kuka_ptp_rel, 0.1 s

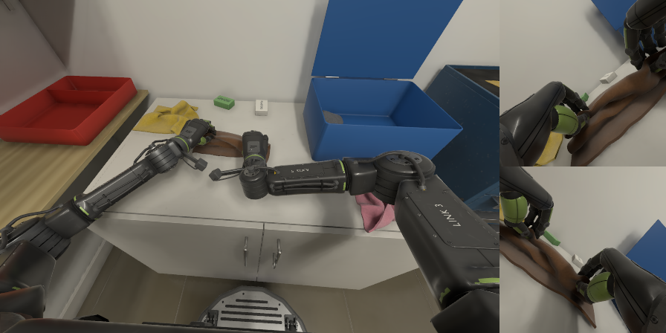R joints 75 14 -102 99 -7 -84 99, 577 26 41, 67 -1 -74, 74 7 67, 5, tips 16 42 122, 19 63 126, 4 62 126, -13 55 123, -28 55 109. L joints 41 45 -51 100 7 -27 50, 624 170 41, 63 -20 -75, -69 30 -66, 0, tips 16 -45 122, 20 -59 126, 3 -59 125, -12 -51 122, -27 -53 109. Torso joints 296. Base. Head 3 49. Camera 100 5 482, 66 3 -75, 5 -100 0

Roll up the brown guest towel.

R: PTP_REL {A1 0.08, A2 0.01, A3 0.05, A4 0.08, A5 0.08, A6 -0.05, A7 -0.06}
R: GRIP(0.0)
L: PTP_REL {A1 0.47, A2 0.75, A3 -0.83, A4 0.68, A5 -0.66, A6 -0.22, A7 1.44}
